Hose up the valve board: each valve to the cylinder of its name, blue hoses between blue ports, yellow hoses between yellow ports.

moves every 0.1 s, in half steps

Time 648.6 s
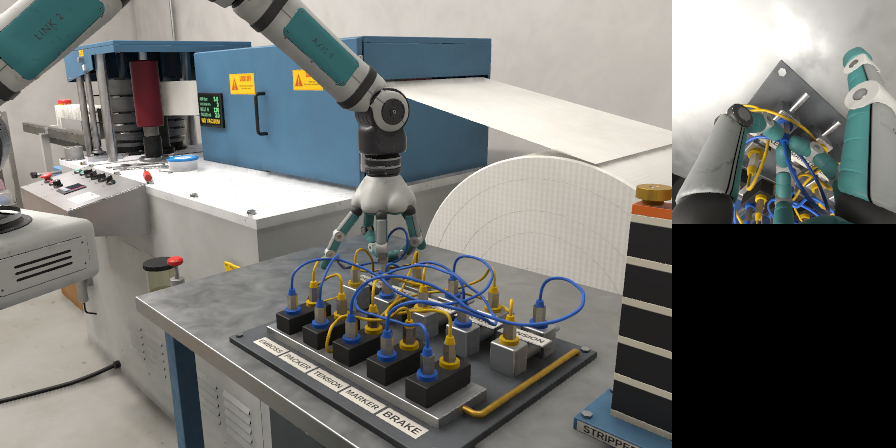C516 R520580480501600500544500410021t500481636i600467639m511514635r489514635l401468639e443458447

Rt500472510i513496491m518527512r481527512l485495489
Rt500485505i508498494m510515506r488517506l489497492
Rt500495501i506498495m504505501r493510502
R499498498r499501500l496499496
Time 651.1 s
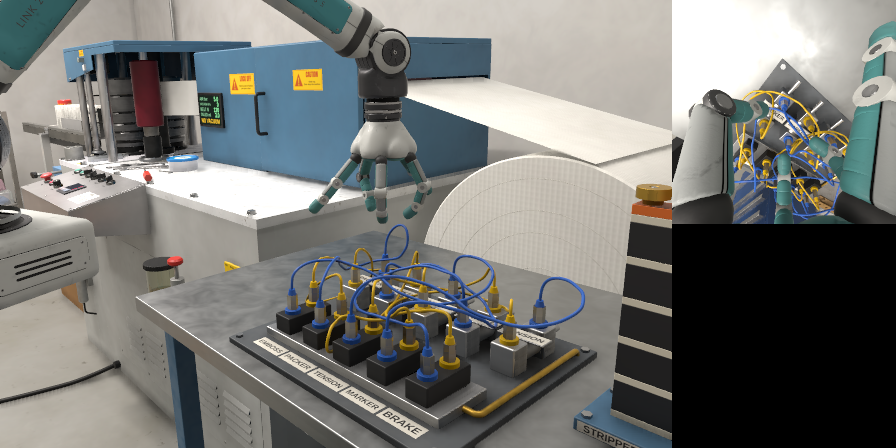C516 R520557480500600501544501410066t500459643i613463629m524533643r476533643l388464631e435450443

R497448499
R500458500
R500468500
R499478498
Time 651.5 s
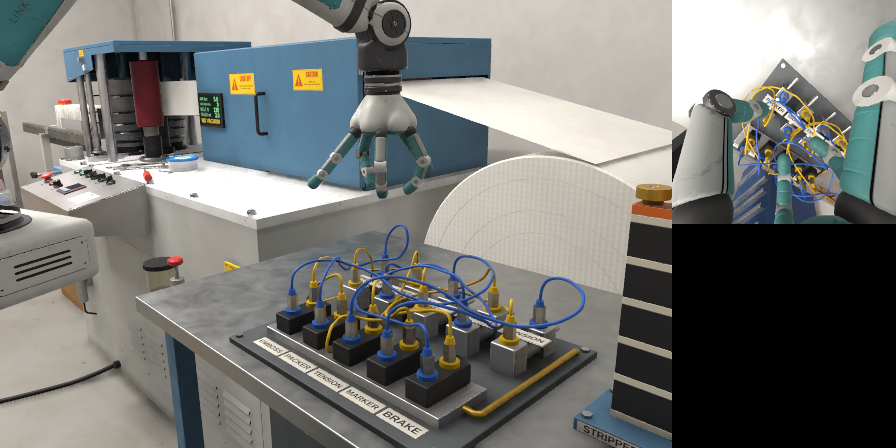C516 R520548480500600501544501410066t500459643i613463629m524533643r476533643l388464630e433448442

hold
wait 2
R497498499
hold
R496498500
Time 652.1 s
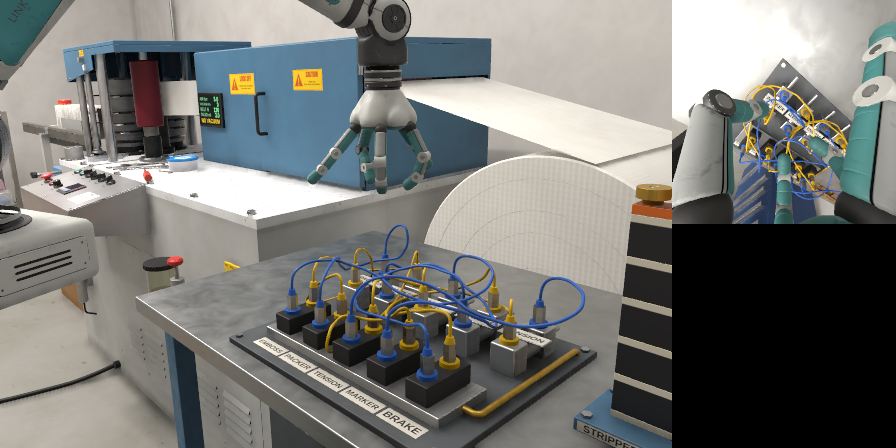C516 R520546480500600501544501410066t500459643i613463629m524533643r476533643l388464630e432448442

hold
hold
hold
R479486502
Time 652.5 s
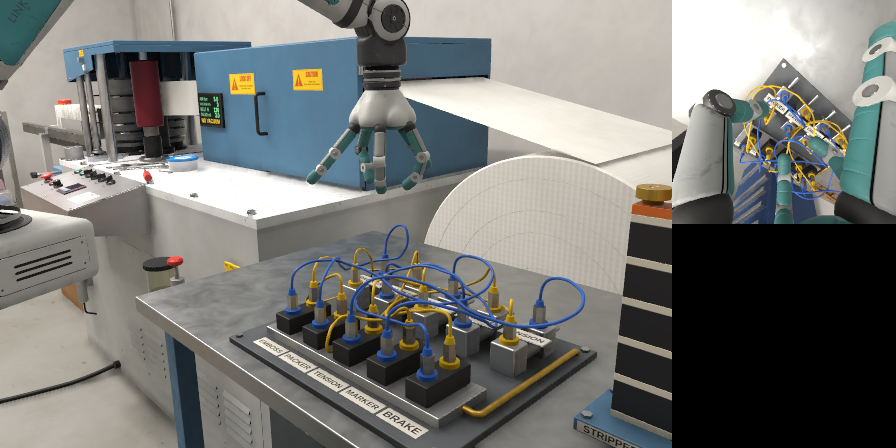C516 R519546480500600501544501410066t500459643i613463629m524533643r476533643l388464630e432447442

R457472507
R433462511
R415460514
R400464516
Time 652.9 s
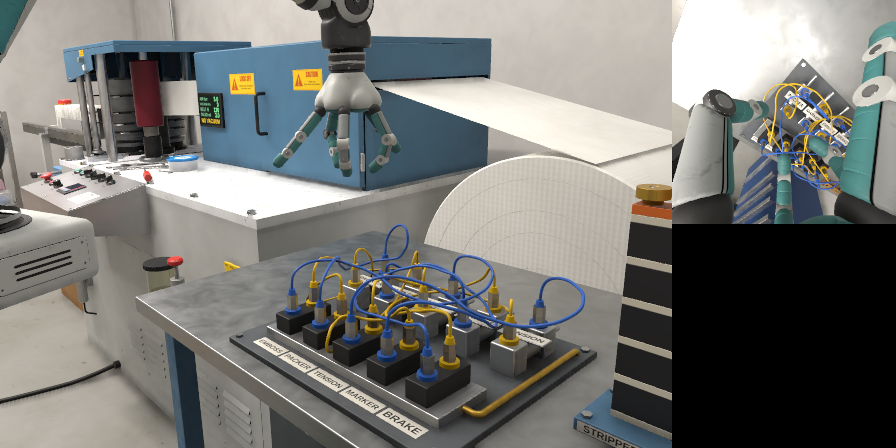C516 R503538483501600501544500410066t500459643i613463629m524533643r476533643l388464630e421440440

R395472518
R395482518
R400488516
R415492514
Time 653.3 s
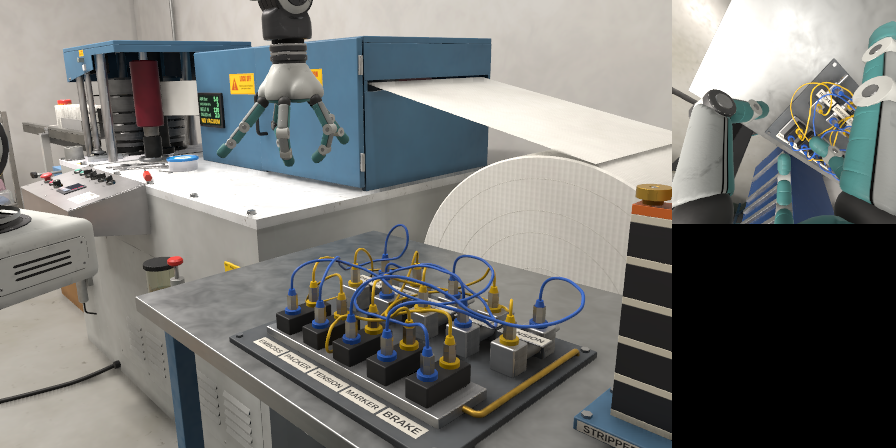C516 R481535487501600500544500410066t500459643i613463629m524533643r476533643l388464630e404434435

R429492512
R447494507
R462496503
R479498502
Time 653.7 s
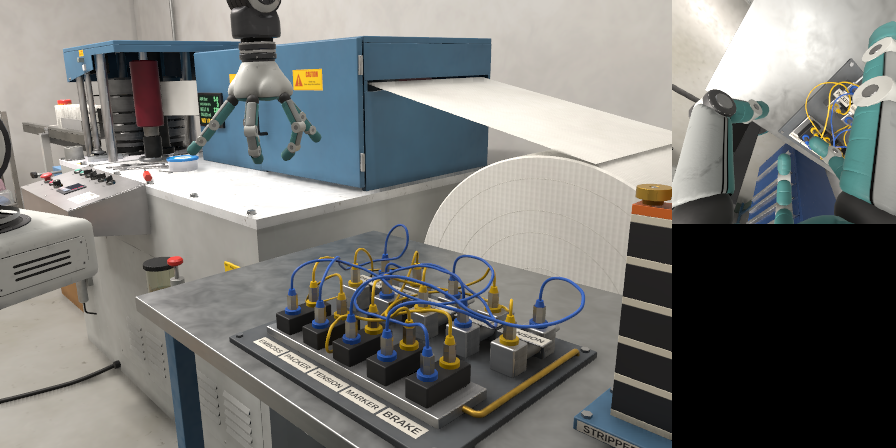C516 R470534489500600500544500410066t500459643i613463629m524533643r476533643l388464630e396432431

hold
hold
hold
hold
hold
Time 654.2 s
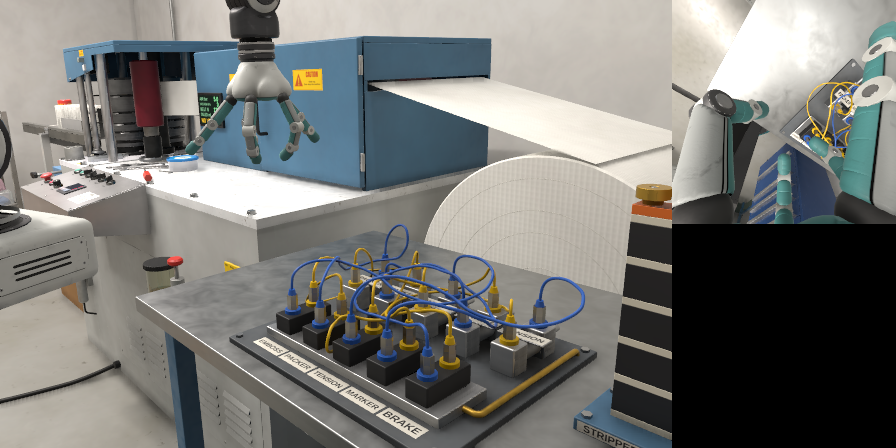C516 R470534489500600500544500410066t500459643i613463629m524533643r476533643l388464630e396432431

R503500497
hold
hold
hold
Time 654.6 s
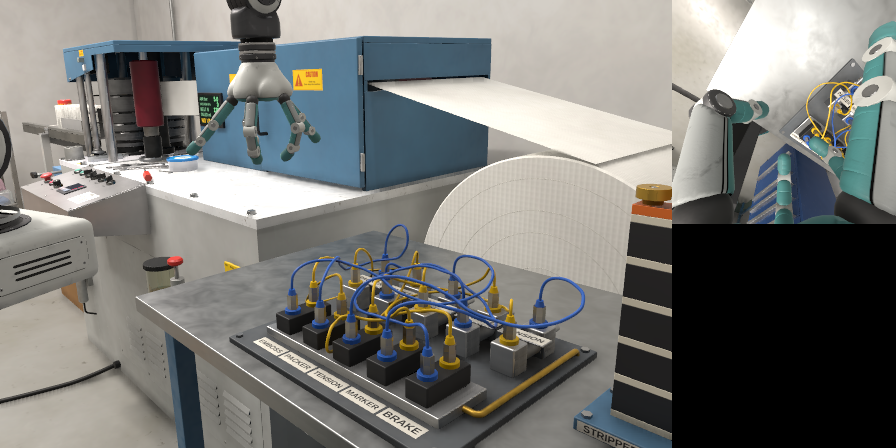C516 R470534489500600501544501410066t500459643i613463629m524533643r476533643l388464630e396432431

hold
hold
hold
hold
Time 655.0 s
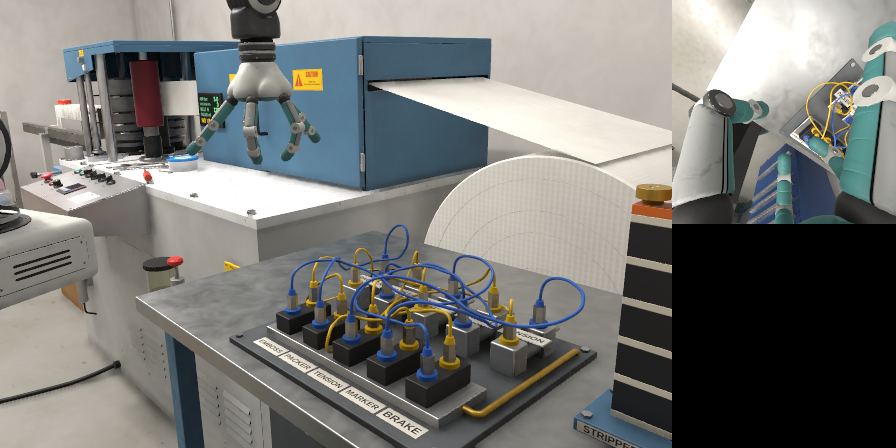C516 R470534489500600501544500410066t500459643i613463629m524533643r476533643l388464630e396432431

hold
hold
hold
hold
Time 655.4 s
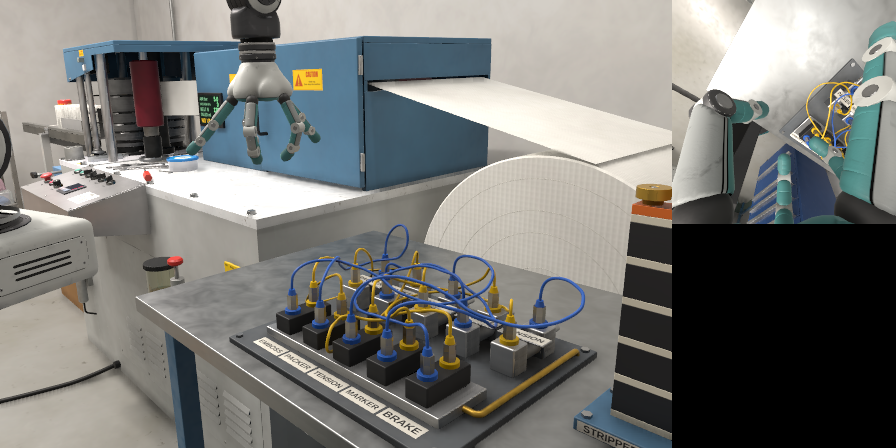C516 R470534489500600501544500410066t500459643i613463629m524533643r476533643l388464630e396432431

done
